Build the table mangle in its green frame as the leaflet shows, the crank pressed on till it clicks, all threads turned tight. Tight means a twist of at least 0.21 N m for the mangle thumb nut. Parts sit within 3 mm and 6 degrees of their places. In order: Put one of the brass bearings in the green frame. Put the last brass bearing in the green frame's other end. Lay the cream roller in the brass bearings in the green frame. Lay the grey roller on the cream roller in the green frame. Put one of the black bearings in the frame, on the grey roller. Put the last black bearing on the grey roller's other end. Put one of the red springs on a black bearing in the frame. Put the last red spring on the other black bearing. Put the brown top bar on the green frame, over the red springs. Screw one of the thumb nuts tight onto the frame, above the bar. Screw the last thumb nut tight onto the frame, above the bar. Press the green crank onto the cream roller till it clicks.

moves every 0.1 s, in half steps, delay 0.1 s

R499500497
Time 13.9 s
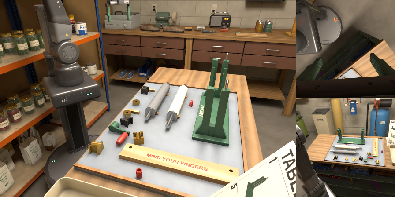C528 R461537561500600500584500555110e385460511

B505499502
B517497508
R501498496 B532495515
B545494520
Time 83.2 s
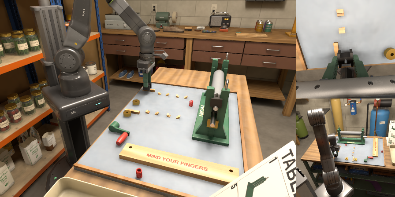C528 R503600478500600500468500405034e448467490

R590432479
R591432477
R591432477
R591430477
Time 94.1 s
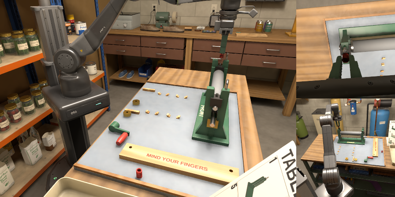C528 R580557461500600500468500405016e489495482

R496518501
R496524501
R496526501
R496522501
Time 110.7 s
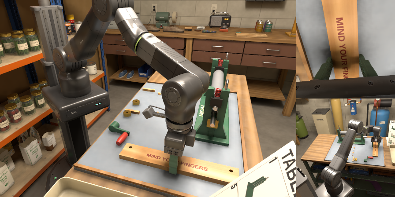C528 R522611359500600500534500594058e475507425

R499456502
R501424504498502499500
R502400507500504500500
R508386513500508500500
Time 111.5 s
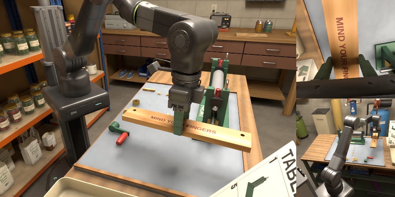C528 R525578364500600500544500590058e469495434

R548408568500544500500
R555422577500552500500
R559434585500556500500
R561446590500560500500
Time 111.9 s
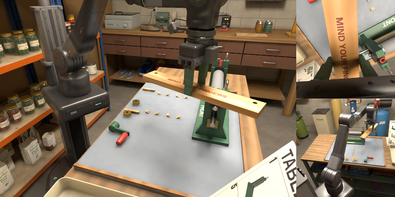C528 R537556380500600500576500566058e471489446

R564456595500564500500
R566462596500566500500
R568466596501566498500
R570472597501566498500
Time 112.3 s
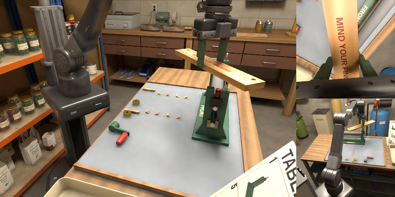C528 R550548398499600500596501528058e476489453

R568482596500564500500
R560508587500558500500
R549532572501550498500
R528540542501530498500
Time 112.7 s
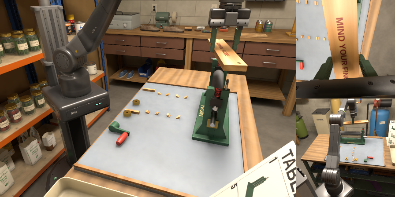C528 R566546419499600500598501481058e484493462

R509538516501512498500
R499522502
hold
hold
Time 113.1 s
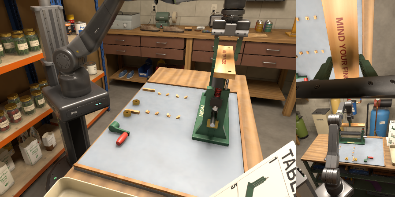C528 R570554424500600500594500467058e486495465

hold
R496498499
R496500501
R497506503502500501500
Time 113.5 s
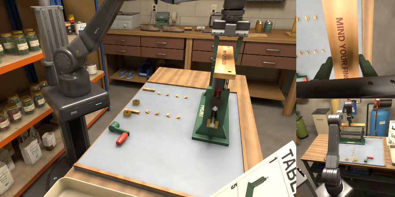C528 R570554424500600500594500467058e486494465

R497508503
R497512501
R496512501
R496514501
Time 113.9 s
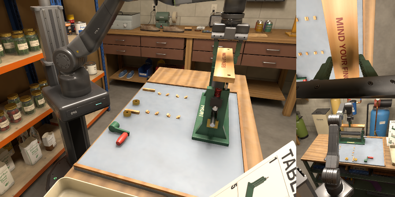C528 R570557425500600501594501467058e486495465

R496518501
R496524501
R497522501
R497516501
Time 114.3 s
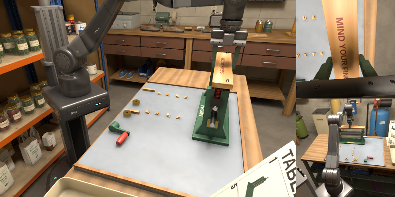C528 R570562425500600501594500467058e486495465

R496510501
hold
hold
R498500499502500501512
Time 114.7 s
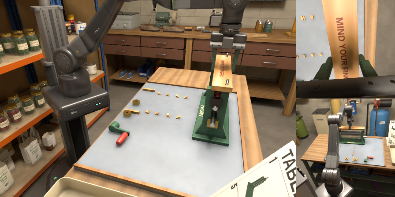C528 R570564425500600501594500467058e486495465

hold
hold
hold
hold
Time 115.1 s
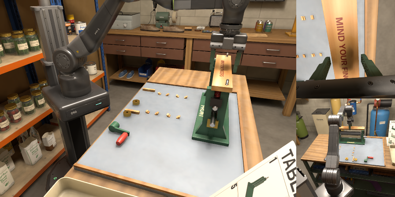C528 R570564425500600501594501467070e487496464

hold
R496486501
R496466501
R486444504498492499500
R469426508498480499500
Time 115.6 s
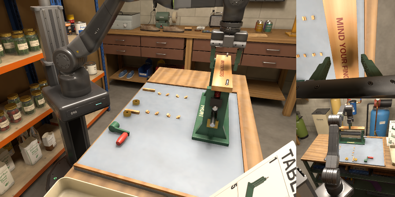C528 R570561425500600502594501467070e486495464

R443442518500460500500
R412492528500438500500
R395536533500426500500
R395556533500424500500
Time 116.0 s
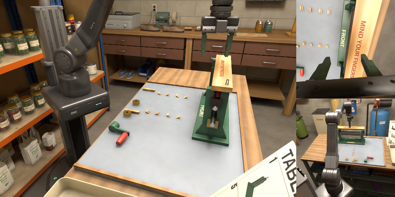C528 R558552428500600501600500496070e475484468

R400566530500426500500
R400568530500428500500
R399566532500430500500
R399566532500430500500
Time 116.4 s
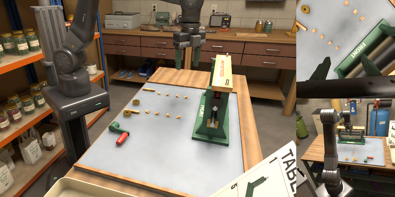C528 R536566435500600500586500550070e459473473

R400568530499428502500
R400568530499428502500
R402568531502430501500
R402566531502430501500
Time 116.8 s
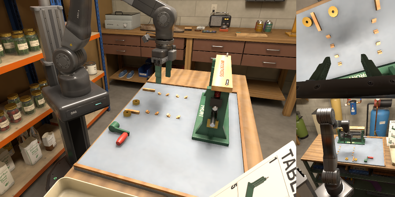C528 R515581442500600500548500588070e448468476

R406564530500432500500
R414558527500436500500
R429548521500448500500
R450532514500464500500
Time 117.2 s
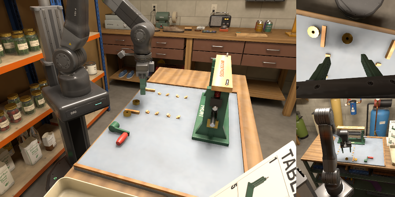C528 R495595448500600500499500600070e443466478

R471518509500480500500
hold
hold
hold
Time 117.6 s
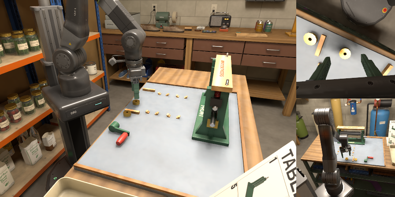C528 R488600451500600500481500598070e443466478

R498500499
R498502499500500500477
R498512499
R499526497
R501538498
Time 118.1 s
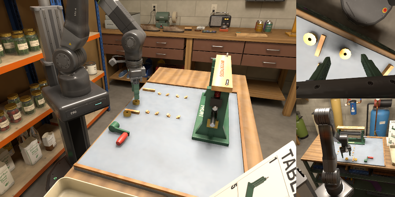C528 R488601451500600500481500598064e444466478

R501542498
R498534499
R498524499
R498512499
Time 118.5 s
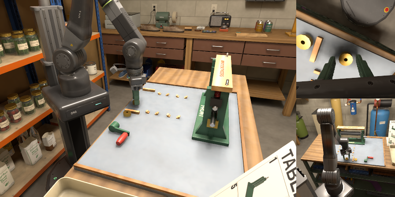C528 R488610450500600500481500598047e452469476

R498504499
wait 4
R498500499
hold
hold
hold
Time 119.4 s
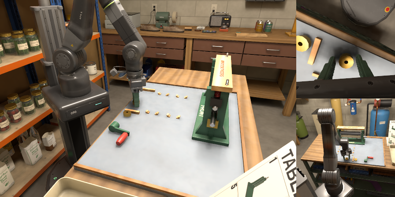C528 R488612450500600500481500598047e454470475

R500500500500500500479
hold
hold
hold
hold
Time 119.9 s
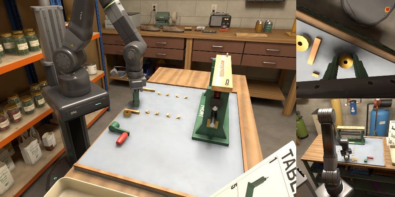C528 R488612450500600500481500598032e455471475

hold
R498488499500500500492
R497470501
R504446501500494500500
R516424502500486500500
R537412503500470500500
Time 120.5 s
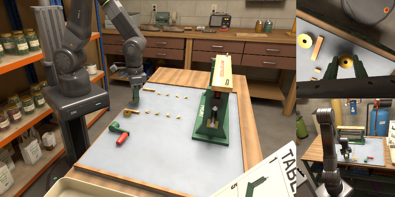C528 R489606450500600500479500598032e448468477

R564412506500448500500
R584422509500432500500
R597432509500422500500
R603440509500418500500
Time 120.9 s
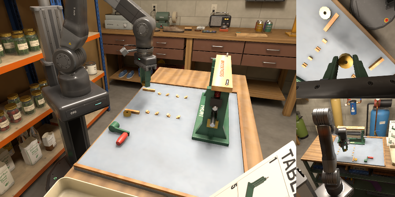C528 R504585451500600500440500580032e442465480

R607446510500414500500
R609448511501412498500
R609448511503412499500
R607448508501414498500
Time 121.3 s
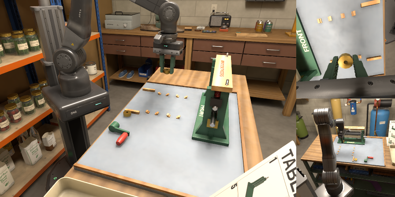C528 R528573454499600500404500527032e454470480

R607448510501414498500
R607448510501412498500
R607448510501412498500
R607448510501412498500
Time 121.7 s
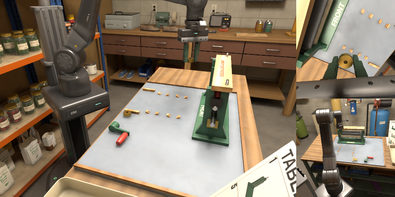C528 R552562456499600500408500462032e469478481

R607448510501412498500
R601456508501418498500
R595468506501426498500
R575488505501444498500
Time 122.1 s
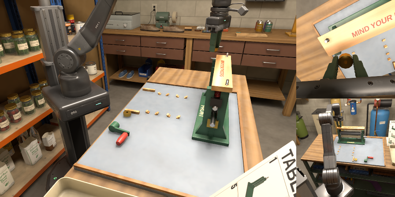C528 R573553458499600500442500418032e483489481

R548508502501468498500
R523512500501486498500
R506506500
hold
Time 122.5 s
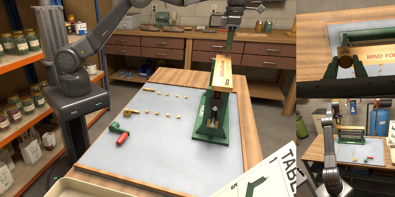C528 R585554459499600501468500405032e495502480

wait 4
R496496501
hold
hold
hold
R496504501
R497510503498498499500
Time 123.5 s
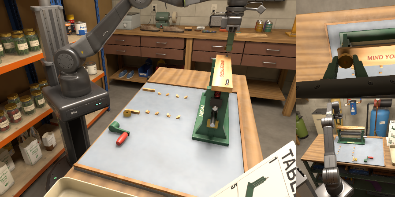C528 R585554459500600501468500405032e495502480

R497510503
R497510501
R496514499
R496514499
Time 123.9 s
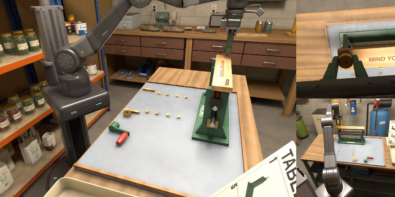C528 R585557459500600500469500405032e495502481

hold
hold
hold
R498498499500550500500
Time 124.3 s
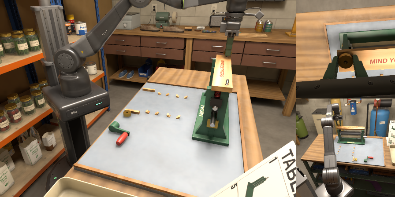C528 R585559459500600500469500405032e495502481

R496498499500600500500
R496498499498616499500
R496498499498616499500
R496498499498616499500
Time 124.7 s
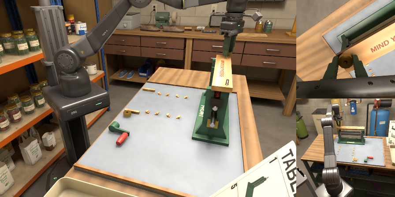C528 R585559459500600500415500447032e494501481

R496498499500618500500
R496496499500618500500
R496496499499618502500
R496496501499618502500
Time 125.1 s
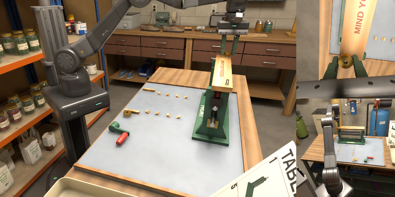C528 R585559459500600500402500521032e494501481

R496496501499618502500
R496496501500616500500
R497496501500616500500
R498496499499618502500
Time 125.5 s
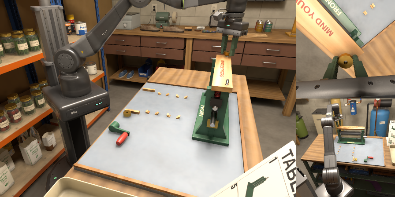C528 R585559459500600500455500589032e494501481

R498496499500618500500
R498496499500618500500
R498496499498618499500
R498496499498618499500
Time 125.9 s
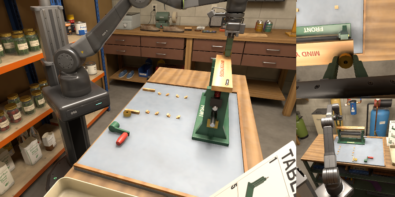C528 R585559459499600501541500591032e495502481

R498496499498616499500
R498496499498616499500
R498496499498618499500
R498496499500618500500
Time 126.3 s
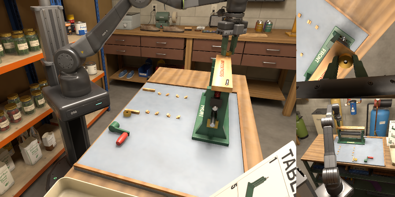C528 R585559459500600501596500527032e495502481

R498496499500618500500
R498496499498618499500
R498496499498618499500
R498496499500616500500
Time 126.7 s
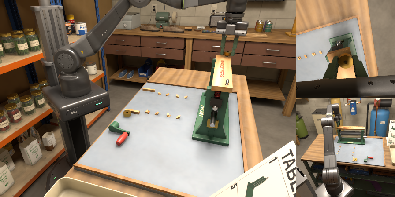C528 R585559459500600501581500442032e494501481

R498496499500608500500
R498496499500568500500
R498496499500526500500
hold
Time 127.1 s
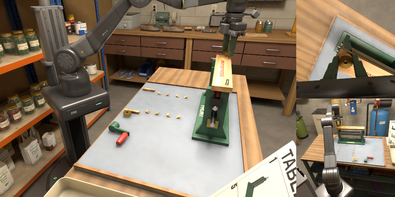C528 R585559459500600500522500402032e494502481

hold
R498498499500498500510
hold
hold
hold
